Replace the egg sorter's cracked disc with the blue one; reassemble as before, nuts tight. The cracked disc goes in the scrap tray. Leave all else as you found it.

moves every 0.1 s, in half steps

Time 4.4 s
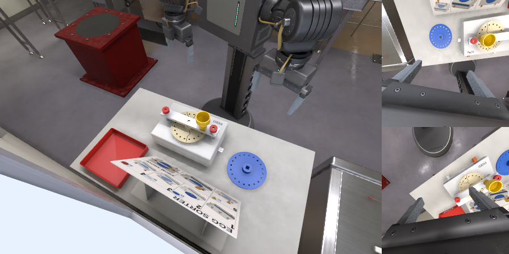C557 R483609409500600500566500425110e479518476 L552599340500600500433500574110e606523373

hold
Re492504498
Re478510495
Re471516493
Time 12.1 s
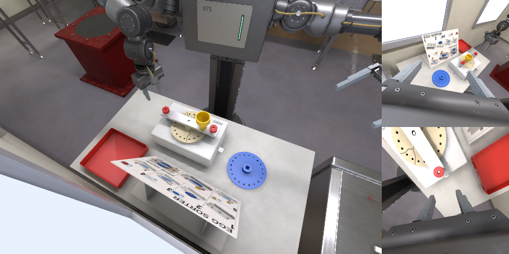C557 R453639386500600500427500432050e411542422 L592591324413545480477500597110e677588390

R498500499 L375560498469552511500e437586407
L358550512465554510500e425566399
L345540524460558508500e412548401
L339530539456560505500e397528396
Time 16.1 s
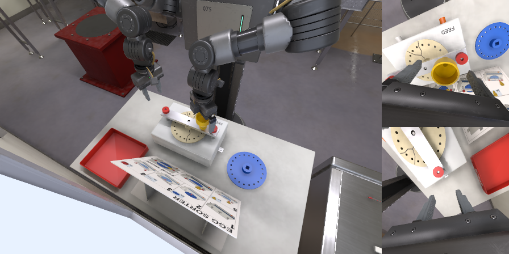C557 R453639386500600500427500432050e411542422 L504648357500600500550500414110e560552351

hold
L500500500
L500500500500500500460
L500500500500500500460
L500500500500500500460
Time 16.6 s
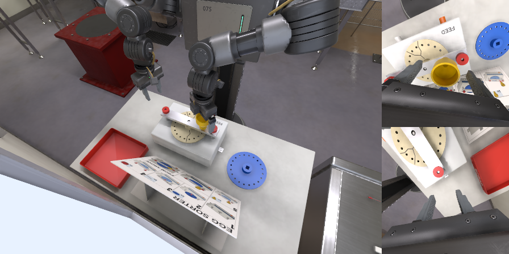C557 R453639386500600500427500432050e411542422 L504649357500600500550500414100e560553351

L500500500500500500460
L500500500500500500463
hold
hold
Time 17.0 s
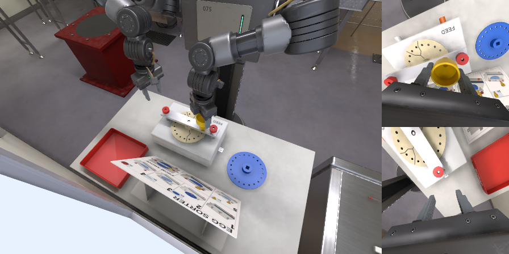C557 R453639386500600500427500432050e411542422 L504649357500600500550500414057e560553351

hold
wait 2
R500500500500516500500 L502482501
R500498500500536500500 L502460501e508466513
R500498500500562500500e500498500 L504438501
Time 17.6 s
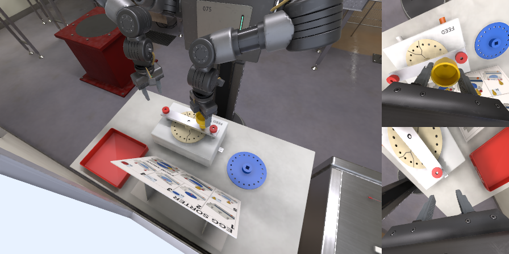C557 R453639386500600500419500441050e411542422 L504645357500600500550500414057e561550352

R501498503500582500500 L512428502
R501500503500596500500 L551444504
R502500501500604500500e498504499 L594474507
R503500499500608500500 L620498507
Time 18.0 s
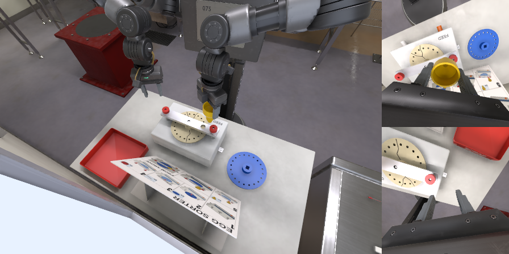C557 R453639386500600500400500504050e411542422 L514634358500600500550500414057e572542353

R503498499500610500500 L626510506
R502498501500610500500e496504501 L622524507
R499500502500610500500 L613540509
R497500501500610500500 L590570508e567542479
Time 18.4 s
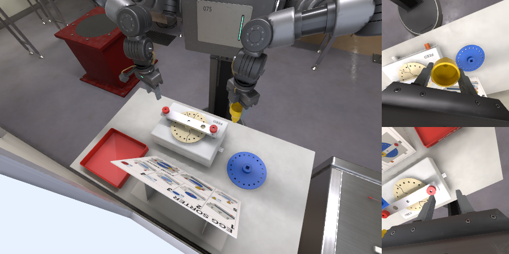C557 R453639386500600500433500574050e410544422 L539639360500600500550500414057e595544349

R500500500500610500500 L566596504
R501500498500608500500e498502499 L535612503
R498502499500608500500 L513618500
R498500499500610500500 L500608500
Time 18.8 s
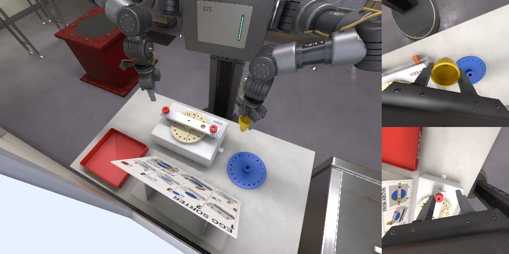C557 R453639386500600500506500600050e409545422 L548661360500600501550500414057e597561342

R499500502500608500500e498504499 L499590502
R501500503500598500500 L499566502
R501498503500584500500 L500542500
R500498500500564500500 L500528500
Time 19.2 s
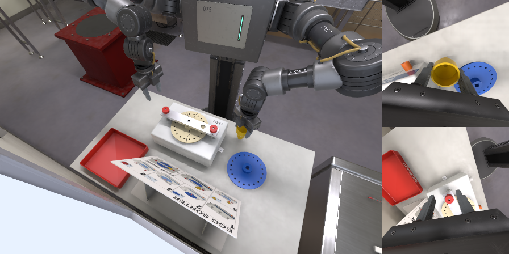C557 R453639386500600500570500571050e409546422 L548676360500600500550500414057e594574339

R500500500500542500500 L500520500
R500500500500522500500 L500512500
Re502494501
hold
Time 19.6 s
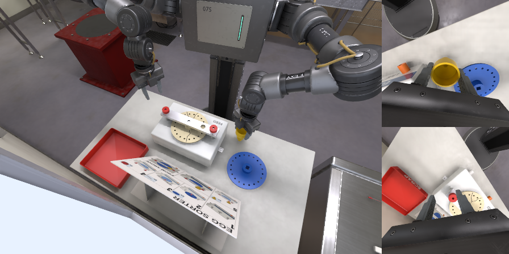C557 R453639386500600500583500556050e409546421 L548679360500600500550500414057e594576338

hold
hold
hold
L500500500500500500523
hold
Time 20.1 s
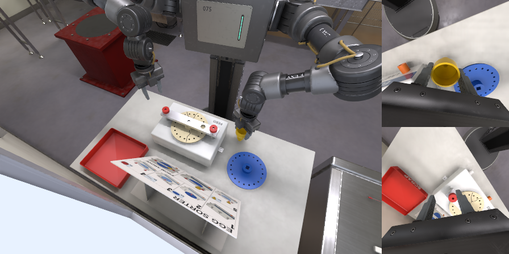C557 R453639386500600500583500556050e409546421 L548679360500600500550500414058e594576338

hold
hold
hold
hold
L499488502
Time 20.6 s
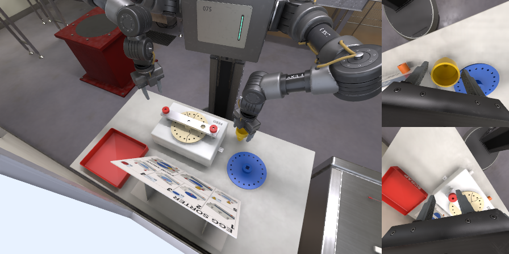C557 R453639386500600500583500556050e409546421 L548679360500600500550500414080e594576338

L499466502e500466506
L500438500500516500500e505442512
L500414500500546500500e515426517
L498402499500576500500e520420523
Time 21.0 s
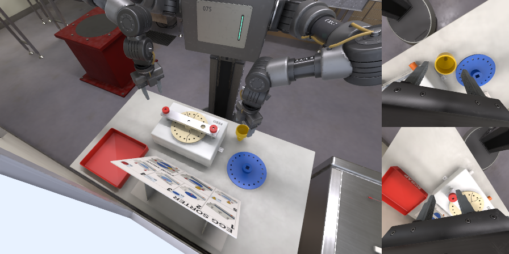C557 R453639386500600500583500556050e409546421 L548665360500600500530500405080e596566340

L494402498500602500500e517420526
L480416496500616500468e503432524
L459432491500622500500e479448521
R504506495500508500497 L433454485501620498500e450466513
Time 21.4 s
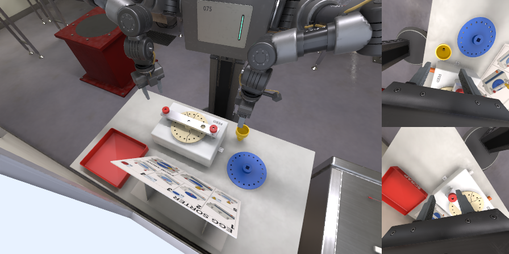C557 R454639386499600500583500555050e409546421 L542648359500600500449500414062e596551345

R514512488500520500500 L409472477500620500500e423480511
R528520477500532500500 L397488474500614500500e411490509
R539526468498546499500 L395496473500608500500e406496512
R539526468498546499500 L414500479500588500500e420500513
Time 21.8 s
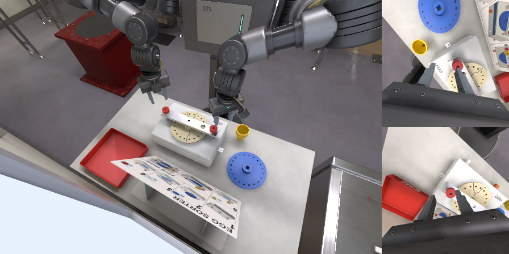C557 R460643381500600500595501532047e413548415 L521646354500600500403501476048e579548348

R531518476500534500500 L442500486499560502500e446500512
R519510487501520498500 L466500494499536502500
R510504495500510500500 L484500497499518502500
R504502499
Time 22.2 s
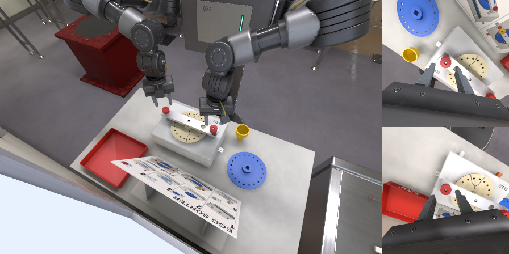C557 R463646378499600500598500519047e417551410 L515646352500600500400500500048e571548350

L500500500500502500500
hold
hold
R500500500 L500500500
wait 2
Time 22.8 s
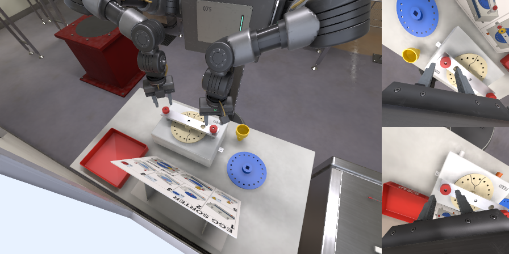C557 R463646378499600500598500519047e417551410 L515646352500600500400500500048e570548350

R500514500500502500500 L500514500
R500528500 L498528499
R500542500 L498542499500502500500
R500550500 L499548497
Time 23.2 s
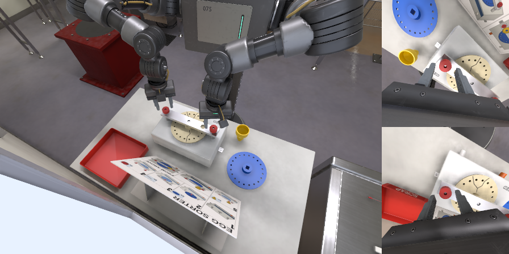C557 R463652378499600500598500518047e417555408 L514652352500600500400500501048e569552348

R500544500 L500542500
R500530500 L500530500
R499514502 L500516500498502499500
hold
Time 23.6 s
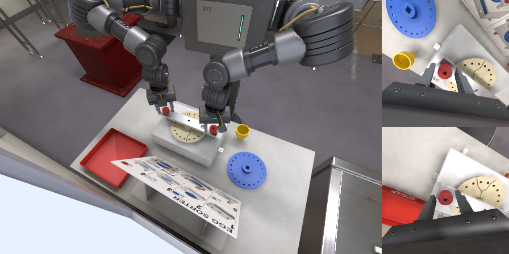C557 R463658378499600500598501518047e417560406 L514658352500600500400500502048e567557347

L499498502500500500500
hold
R502500501500500500477 L502500501500500500476
hold
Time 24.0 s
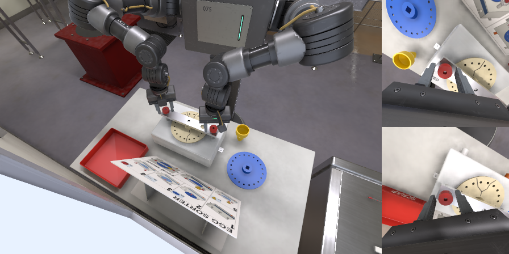C557 R463658378499600500598501518047e417560406 L514658352500600500400500502048e567557347

R500500500 L500500500
hold
hold
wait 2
R500500500500502500490 L500500500500500500490
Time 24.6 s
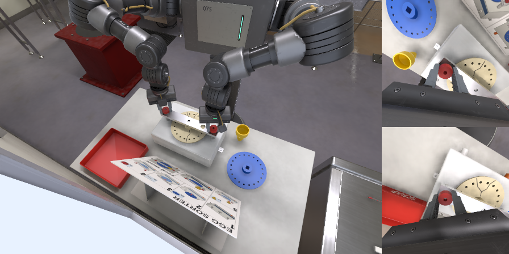C557 R463658378499600500598501518031e417560406 L515658352500600500400500502031e567557347

hold
hold
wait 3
R500500500500450500500e501490503 L500500500500450500500
R500500500500400500500 L500500500500400500500
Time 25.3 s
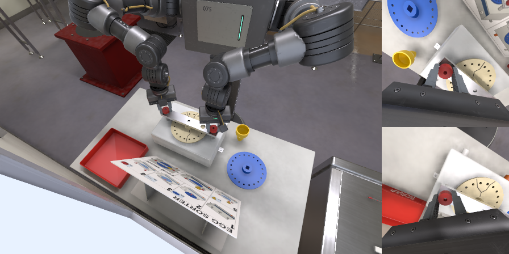C557 R463658378499600500596500529030e417560406 L515658352500600500401500490031e568557346

R500500500500376500500e506484502 L500500500500378500500
R499500502500376500500 L498500499500376500500
R499500502500378500500 L498500499500378500500
R499500502500378500500e508486501 L498500499500378500500e506516494
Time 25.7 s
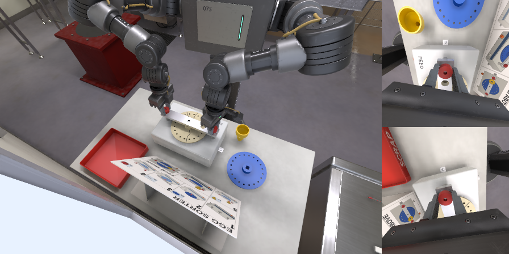C557 R463658378500600500537500593030e418557406 L515658352500600500445500416031e569562344

R499500502500376500500 L498500499500376500500
R500500500502376501500 L498500499500376500500
R500500500502378501500e511486499 L498500499500378500500
R499500502500376500500 L498500499500376500500e500498500
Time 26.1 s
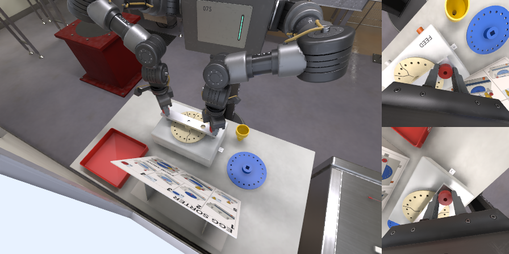C557 R463658378500600500451500587030e420554407 L515658352500600500531500405031e570566343

R499500502500376500500 L498500499500376500500
R499500502500376500500 L498500499500376500500e500502500
R499500502499378502500e513486500 L498500499500378500500e497492503
R499500502499378502500 L498500499500376500500
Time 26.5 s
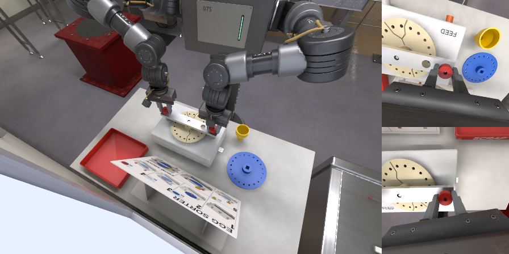C557 R463658378500600500401500516030e422552407 L515658352500600500594500465031e570565343

R499500502500376500500 L498500499500376500500e501506498
R499500502502376501500e500504500 L498500499500376500500e497496501
R499500502501378503500 L500500500500378500500e497494503
R499500502499378502500 L500500500500378500500
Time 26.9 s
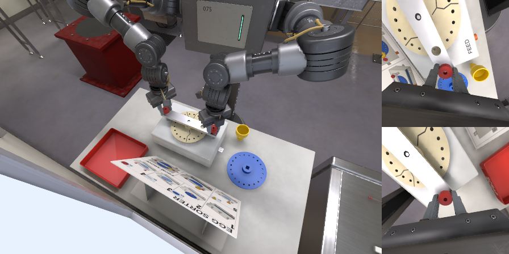C557 R463658378500600500426500433030e422551407 L514658352500600500586500552031e570565343

R499500502499376502500 L500500500500378500500e500498500
R499500502499376502500e497506497 L500500500500376500500e497494503
R499500502499376502500 L500500500500376500500
R499500502500378500500 L500500500500378500500e497500501
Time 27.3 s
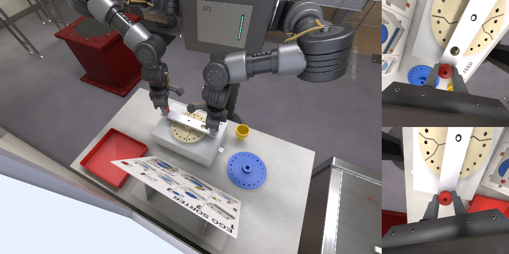C557 R463658378500600500507500400030e422551407 L514658352500600500513500599031e570566343

R499500502500378500500 L500500500500378500500e497492503
R499500502500384500512 L500500500500384500511
R499500502499426502500 L500500500500426500500
R499500502499472502500 L500500500500472500500
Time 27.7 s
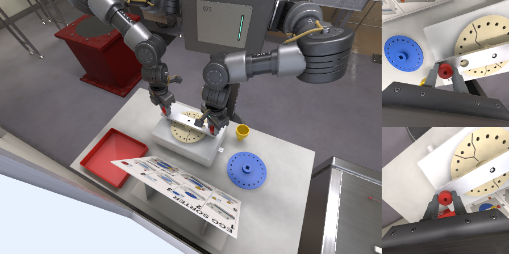C557 R463658378500600500573500432031e424549407 L514658352500600500442500581039e570566343

hold
R500500500500508500500 L499500502500508500500
R501500498500550500500 L500500500500550500500
R501500498500596500500 L500500500500596500500e498480506
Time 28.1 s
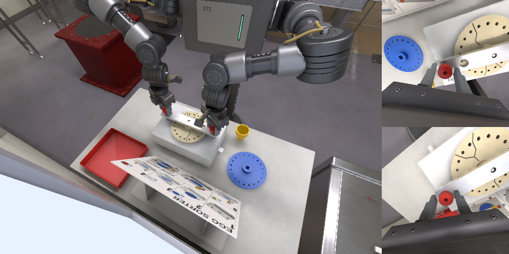C557 R463658378500600500565500424042e424550406 L514658352500600500451500587042e570566343

R500500500498620499500 L500500500500620500500
R500500500498622499500 L499500502500622500500
R499500502501622498500e491510501 L499498502500622500500e493478508
R500500500500622500500 L500498500500622500500
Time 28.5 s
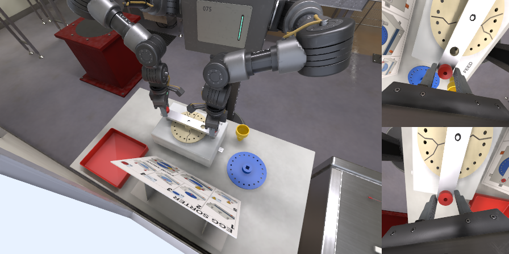C557 R463658378500600500483500401042e421553407 L514658352500600500536500593042e569561345

R500500500500624500500 L503500499500624500500
R502500501500622500500 L502500501500622500500e493478510
R500500500500622500500 L500500500500622500500
R500500500500622500500e494508500 L498498499500622500500
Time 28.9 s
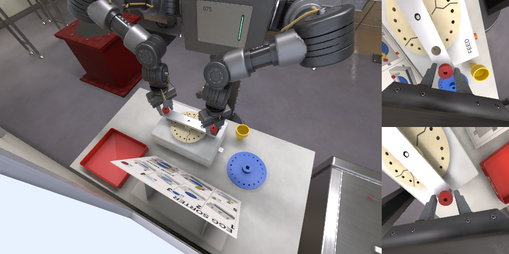C557 R463658378500600500412500452042e419556406 L515658352500600500595500530042e568557347

R500500500500622500500 L499500502500622500500
R500500500500622500500 L500500500500622500500e490478512
R500500500500624500500 L500500500500624500500
R500500500500624500500 L500498500499624502500
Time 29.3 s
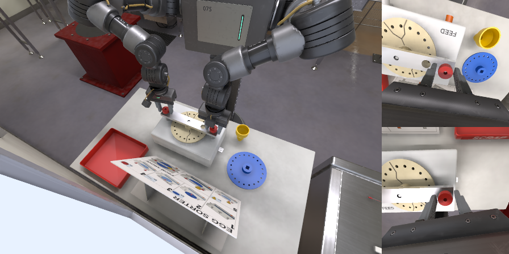C557 R463658378500600500407500538042e417558407 L514658352500600500583500445042e565553349

R499500502500624500500e496506501 L500500500499624502500
R499500502500622500500 L500500500500622500500e497494503
R502498501499622502500 L502500501500622500500
R502500501500624500500 L500500500500622500500e500500500
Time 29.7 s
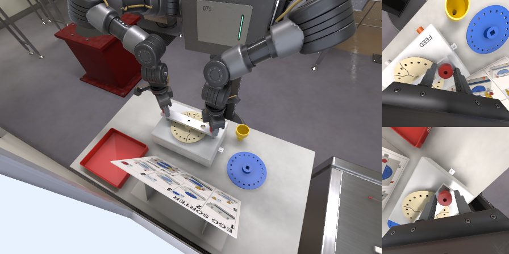C557 R463658378500600500471500596042e417560406 L514658352500600500509500400042e565551350

R500500500500624500500 L500500500500624500500
R498500499500622500500 L500500500500622500500e499494504
R500500500500622500500 L500498500500622500500e503504497
R500500500500622500500 L502500501500622500500
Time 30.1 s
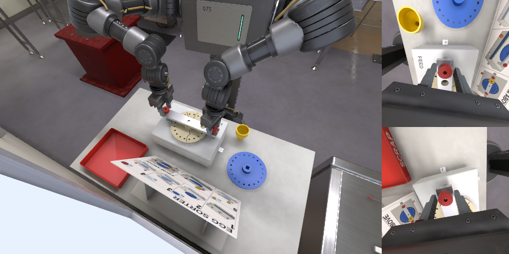C557 R463658378500600500557500582042e415563406 L514658352500600500428500430042e565550350

R502500501500622500500e494510500 L502500501500624500500
R502500501500616500482 L500500500500616500483
R499500502500576500500 L499500502500576500500
R500500500500530500500 L500498500500530500500
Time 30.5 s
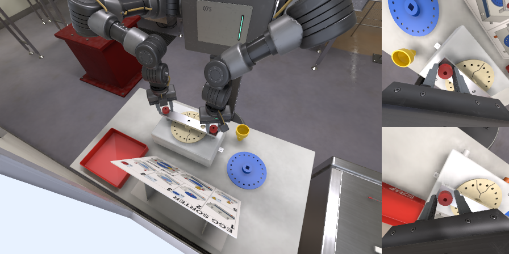C557 R463658378500600500598500520035e415565406 L514658352500600500400500499031e563548352

hold
hold
R500500500500500500500
L500498500500500500490
R500500500500500500490
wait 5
L500496500
hold
hold
